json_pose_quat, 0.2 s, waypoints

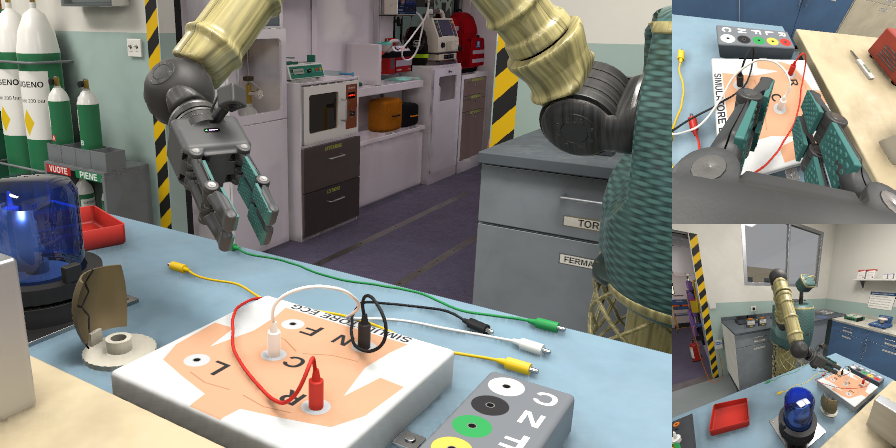R 767 -371 156, 37 79 -49, 91 -42 1, 32. Base. Camera 1273 105 360, -78 -55 -29, -58 82 0
{"arm": {"position": [0.767, -0.371, 0.156], "rotation": [0.270, -0.727, -0.468, -0.425], "gripper": 0.032}, "base": [0.000, 0.000, 0.000]}

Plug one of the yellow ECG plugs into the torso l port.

{"arm": {"position": [0.749, -0.401, 0.170], "rotation": [0.240, -0.746, -0.508, -0.358]}}
